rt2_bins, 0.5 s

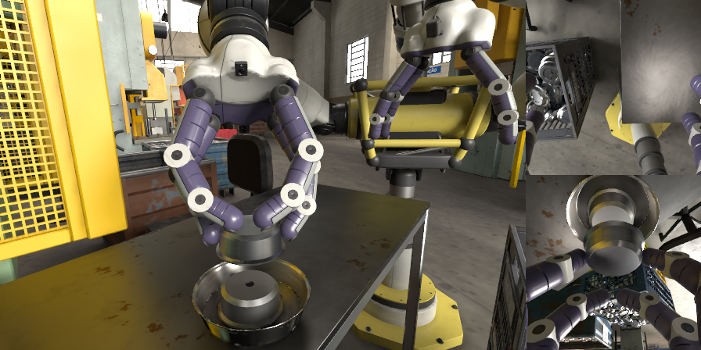R 1047 -396 140, 49 17 -86, -33 94 0, 69, tips 29 -46 234, 29 49 235, -29 17 227, -29 -18 228. L 668 -98 215, 0 0 -100, -49 -87 0, 202, tips 29 117 235, 29 -117 235, -29 -117 235, -29 117 235. Camera 1321 -304 257, -94 -25 -22, -25 97 -3

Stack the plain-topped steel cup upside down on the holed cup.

0 130 127 102 128 128 128 185 128 128 128 128 128 128 128 128 128 128 128 128 128 128 128 128 128 128 0 128 128 128 128 128 128 128 128 128 128 128 128
